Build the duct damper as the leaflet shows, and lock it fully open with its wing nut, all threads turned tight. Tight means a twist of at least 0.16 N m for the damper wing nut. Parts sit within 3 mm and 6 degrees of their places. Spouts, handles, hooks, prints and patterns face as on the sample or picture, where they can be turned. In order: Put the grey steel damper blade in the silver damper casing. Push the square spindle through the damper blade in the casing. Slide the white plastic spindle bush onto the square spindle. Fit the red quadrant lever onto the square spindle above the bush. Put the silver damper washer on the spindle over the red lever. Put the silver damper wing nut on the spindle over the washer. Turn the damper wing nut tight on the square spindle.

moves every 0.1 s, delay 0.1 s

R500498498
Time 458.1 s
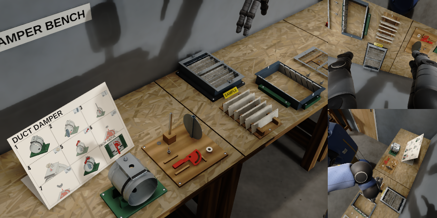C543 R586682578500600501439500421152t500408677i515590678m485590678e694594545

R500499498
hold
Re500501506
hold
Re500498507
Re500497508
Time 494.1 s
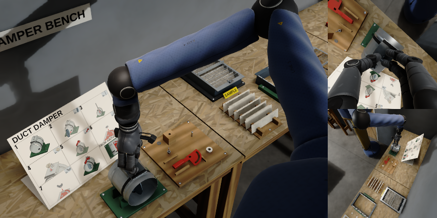C543 R472746451501600502468502405004t500486677i515518678m485507675e568615463

Rt500498499i500504500m500503500
Rt500496500i500505500m500503500
Rt500497500m500503500
hold
R500498498
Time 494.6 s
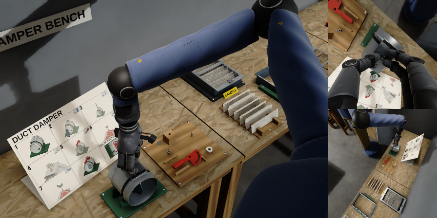C543 R472746452501600502468502405012t500482677i515522678m485511676e568615463

R500495498
R500490498i500501500
R500484498t500498500i500499500m500503501
R500481498i500496500m500504502
R501484498m500505502
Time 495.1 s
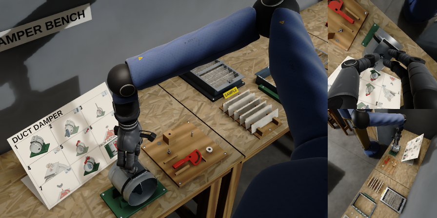C543 R472743451501600502468502405014t500481677i515523678m485513676e569614463

R501488499m500504502
R500493499m500503501
hold
hold
Rm500501500
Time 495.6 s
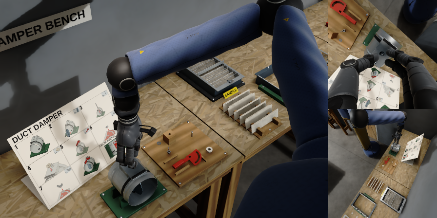C543 R472738452501600502468502405016t500480677i515519678m485518678e570612463

Rt500499500m500501500
Rt500489503i500510503m500511503
Rt500468507i500530506m500530506
Rt500446504i500554504m500554504
Rt500443498i500556499m500560498
Rt500459494i500544494m500544494
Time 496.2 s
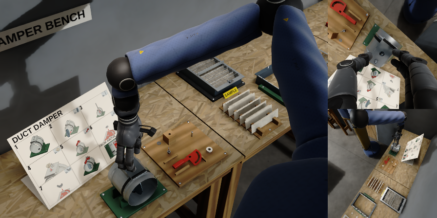C543 R472738451501600502468502405072t500451683i515545684m485545684e570612463

Ri500525494m500524494
Rt500489496i500511496
hold
R501498499t500502499i500497499m500497499
R505498501t500512500i500489500m500489500
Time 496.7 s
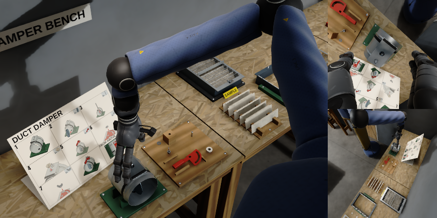C543 R472738451501600502468502405152t500408677i515590678m485590678e570612463

R511498506t500513500i500488500m500489500
R521497513500499500500t500511500i500489500m500489500e524502501
R531496520t500507500i500489500m500490500e533502500
R539496525500499500500t500506500i500489500m500490500e543507500
R543497528500498500500t500505500i500489500m500490500e548510499
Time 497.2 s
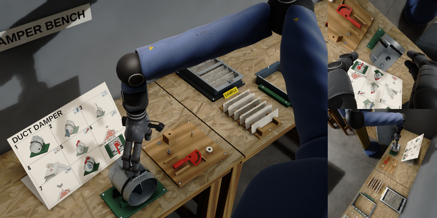C543 R480738457501600502469502405129t500423677i515574678m485575679e580612463

R544501529t500506500i500489500m500490500e546509497
R543505529500498500500t500507500i500489500m500489500e543512496
R541509528t500508500i500489500m500489500e540516496
R540514527500498500500t500508500i500489500m500489500e537515495
R540519527t500508499i500489499m500489499
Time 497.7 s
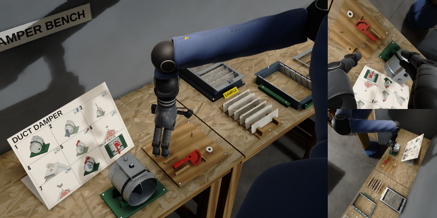C543 R503740473500600501472501404103t500433677i515558678m485559679e604618461

R538522526500498500500t500508499i500488494m500489497
R536524524t500509500i500488489m500488492e529525495
R536526523501499500500t500509500i500486483m500488486e525527495
R536527523501499500500t500510500i500489487m500488485e524519494
R537527524501498500500t500512492i500490492m500489489
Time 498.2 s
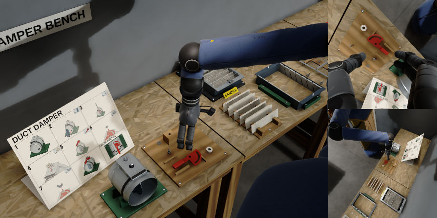C543 R523752487500600500475500403071t500445677i515538668m485541671e620629458

R536527524501498500500t500512488i500490498m500489495
R536527524t500512484i500494500m500491499
R531528519500499501500t500511488i500495500m500494500
R523528515t500509493e508517498
R514524507501499500500t500507498e501517500
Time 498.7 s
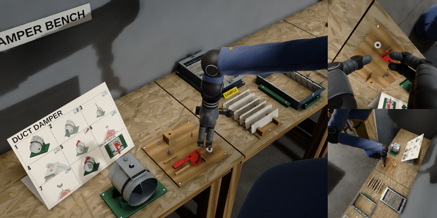C543 R541768499499600500478500403039t500464661i515526660m485526661e629635455

R505516502t500506500e498512502
R500507498t500505500
Rm500499500
R500498498t500502500
hold
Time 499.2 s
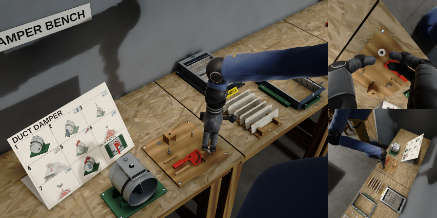C543 R545776502500600500478500402029t500473658i515524660m485525660e630640454

hold
hold
R499498498
R499498498
hold
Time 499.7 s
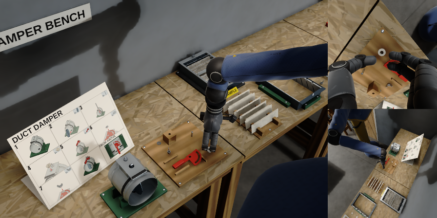C543 R545776502500600500478500402027t500474659i515524660m485524660e630640454

R500498499
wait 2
R500503498
R501508498
R502515499
R502518499
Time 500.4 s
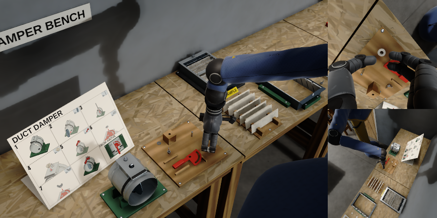C543 R545778502500600500478500402027t500474659i515524660m485524660e629641455

R501517498
R500513498
R500508498e496508501
R500504498e497508501
hold
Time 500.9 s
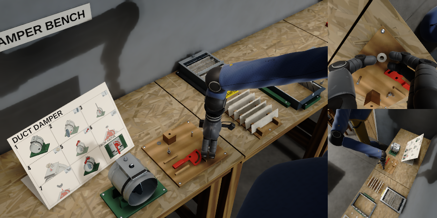C543 R545786502500600500478500402027t500474659i515524660m485524660e626643456

R500498499
hold
hold
Rt500504500i500496500m500495500
Ri500495500
Rt500504500i500495500m500495500
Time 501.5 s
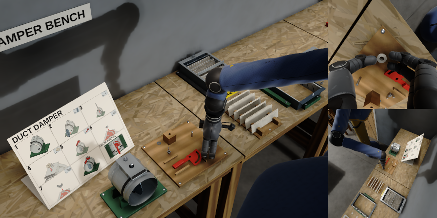C543 R545787502500600500478500402024t500476659i515523660m485522660e627644456

Rt500504500i500495500m500495500
Ri500495500m500495500
Rt500503500i500495500m500495500
Rt500504500i500495500m500495500
Rt500501499i500499499m500499499
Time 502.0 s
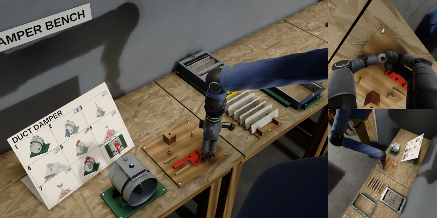C543 R545787502500600500478500402014t500480660i515517661m485515661e627644456

Rt500503497i500498498m500498498
Rt500504496i500496497m500497497
hold
Rt500506497i500495498m500496498
hold
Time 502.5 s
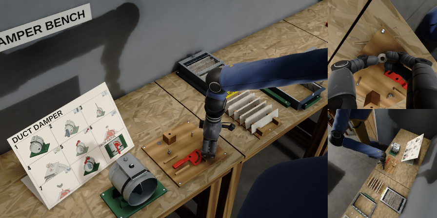C543 R545787502500600500478500402014t500480659i515517660m485515660e627644456

hold
hold
R500492499
R498484498
R490473492500501500500
R481465485500502500500
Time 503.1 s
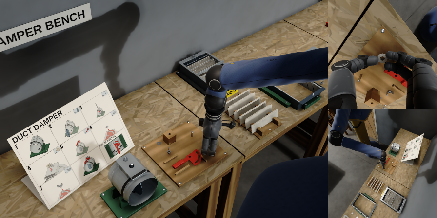C543 R545783502499600501478500402014t500480659i515517661m485515660e628643455

R471461479500503500500
R466461475500504499500
R463462474499504499500
R462462474499504500500e480488507
R463463474499504500500
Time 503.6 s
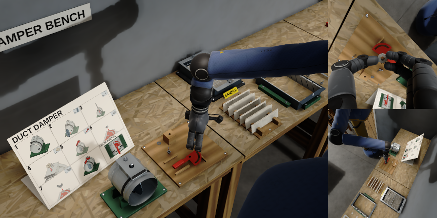C543 R528764491500600501472501404014t500480659i515517661m485515660e625640456

R463462473500504500500
R463464472500504499500
R462465472500505500500
R459469471499505500500e465482508
R457475470499504500500e460474507
